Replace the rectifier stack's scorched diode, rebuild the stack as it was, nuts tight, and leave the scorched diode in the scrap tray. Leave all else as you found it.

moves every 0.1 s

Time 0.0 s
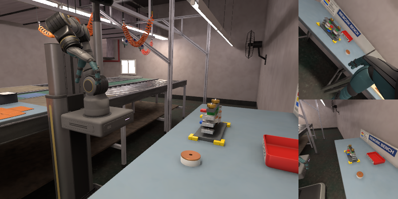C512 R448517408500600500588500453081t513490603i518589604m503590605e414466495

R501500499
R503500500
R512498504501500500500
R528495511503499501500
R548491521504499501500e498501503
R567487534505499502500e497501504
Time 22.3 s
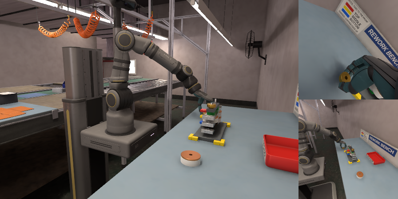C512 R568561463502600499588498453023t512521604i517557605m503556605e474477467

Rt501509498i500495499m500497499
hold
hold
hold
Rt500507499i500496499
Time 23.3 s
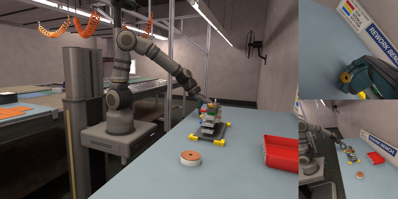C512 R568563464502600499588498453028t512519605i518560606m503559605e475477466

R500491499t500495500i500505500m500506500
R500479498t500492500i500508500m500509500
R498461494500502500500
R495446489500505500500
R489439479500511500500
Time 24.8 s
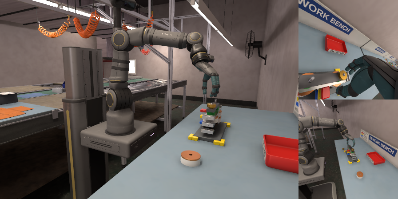C512 R555528416500600500521500402045t512511605i518568606m503568606e471477467

R501517469500515500500
R501515485
hold
hold
R500501500
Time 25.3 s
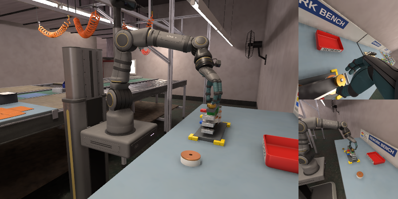C512 R555533410500600500512500401045t512511605i518568606m503568606e476478461

hold
hold
R500506500t501506500i500495500m501494500
R499512500
R499515500t500506500i500494500m500494500
R499513499t500505500i500493500m500494500
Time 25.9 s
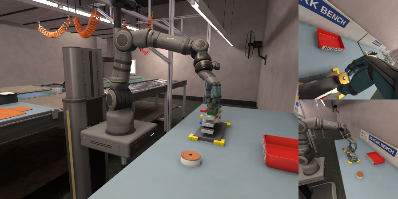C512 R555536411500600500512500401033t513517605i518562606m504562606e476478461

Rt500505500i500493500m500494500
Rt500505500i500493500m500494500
Rt500502500i500497500m500494500
Rt500500499i500499499m500494499
Rt500507498i499493498m500498499
Rt501517496i499488497m500496498
Rt502524493i499484495m500494497
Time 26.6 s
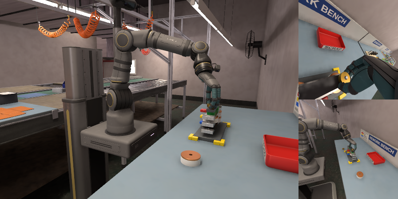C512 R555537411500600500512500401022t513521604i518556606m503555605e476478461

R500500500t501520495i499486496
Rt502522493i499485495
Rt502524492i499483494m501493497
R500500499500490500500t502525491i499482494m501492497
R500500500500472500500
R500500500500453500500
R500500500500442500500
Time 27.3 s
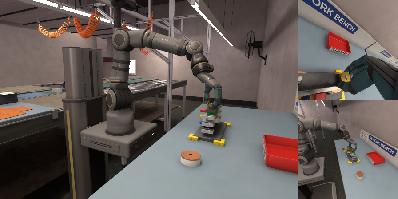C512 R555537411499600501541501409021t514522604i518556606m504555605e473477464

R500500500500438500500
R500500499500438499500t500523492
R500500499500438499500
R500500499500437498500
R500500499500436498500
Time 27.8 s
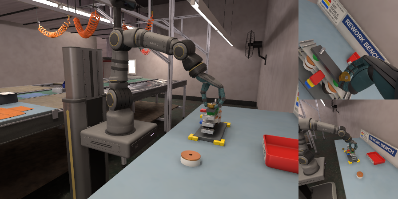C512 R555537411499600500595502470021t514522604i518557606m504555605e469477465

R500500499500435498500
R500500499500443499500
R500500499500461499500
hold
hold
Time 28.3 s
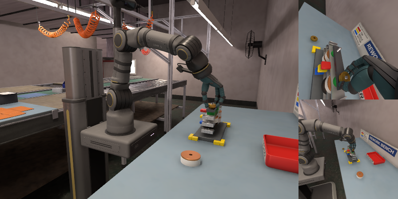C512 R555537411500600500596500528021t514522604i518556606m504555605e476479455

hold
hold
R500500500t499519494i500485495m500493497
R501500500t499507498i500494498m500497499
R502500500t500499500i500501500m500501500
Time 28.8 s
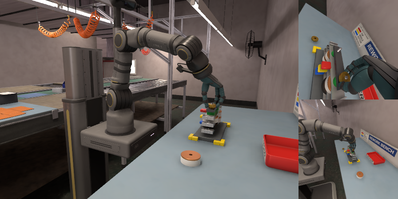C512 R555537411500600500596500529023t513521604i518557606m503556605e476479455

R503500500m500501500
R504500501t501499500i499502500m500502500
R505500501t500499500i499503500m500503500
R506500502t500497500i500506500m500505500
R507500501t499492500i500509500m500510500
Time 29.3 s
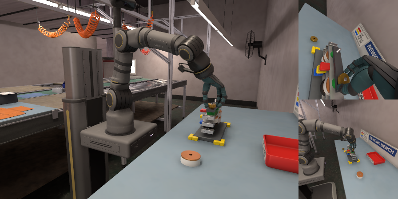C512 R557537411500600500596500529035t514514605i518562606m503560605e477479454

R512500495t499493500
R517500489t499495499
R523500491
R526500499
R522500512t499503500
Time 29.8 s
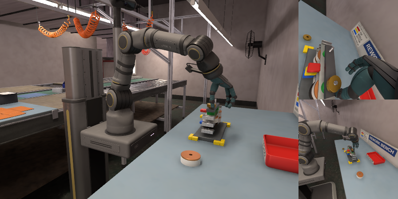C512 R564537409500600500596500529050t511505604i517568606m503568605e481481450

R515500521t501504500
R502500526t503506501
R490500526t506506501
R478500517t510503501
R471500504t511498501
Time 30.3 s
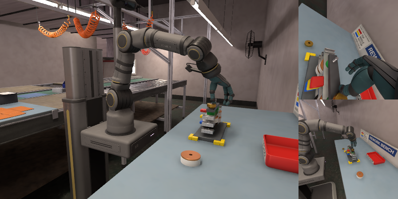C512 R564537418500600500595500530038t512517604i517568606m503568605e479479454

R475500488t508494501
R483500476t503493501
R499500473t499496500
R511500475t496497500
R521500485t494499500
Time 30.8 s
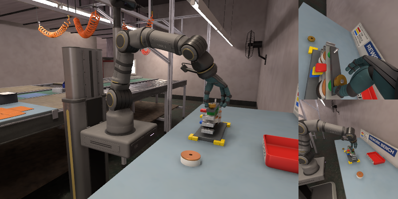C512 R560537410500600500596500529050t518506605i517568606m503568605e478480453

R526500497t493503500
R524500511t494506500
R517499522t497508500
R503499527t501509500
R490499527t504508500
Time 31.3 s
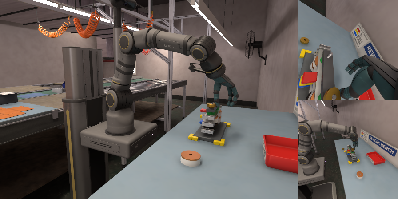C512 R567537414500600500596500529042t506513604i517568606m503568605e482481451

R478500518t507504500
R472500505t508498500
R476500488t507494501
R484500476t504492501
R498500472t500491501
